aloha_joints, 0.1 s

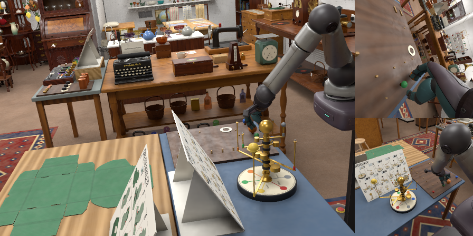R joints -47 45 -43 122 -25 30 88, 403 -66 70, -30 -17 -94, 50 -87 0, 34, tips 15 22 124, 24 71 126, 6 71 125, -10 40 66, -21 39 60. Torso joints 668. Base. Camera 773 1422 736, -1 -93 -36, -99 5 -9
[-0.821, 0.785, -0.754, 2.122, -0.435, 0.525, 1.532, 0.35, 0.015, 0.022, 0.124, 0.024, 0.071, 0.126, 0.006, 0.071, 0.125, -0.010, 0.040, 0.066, -0.021, 0.039, 0.060, 0.668, 0.000, 0.000, 0.000]

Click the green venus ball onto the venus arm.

[-0.808, 0.844, -0.734, 2.114, -0.420, 0.484, 1.555, 0.35, 0.015, 0.022, 0.124, 0.024, 0.071, 0.126, 0.006, 0.072, 0.125, -0.010, 0.040, 0.066, -0.021, 0.039, 0.060, 0.668, 0.000, 0.000, 0.000]
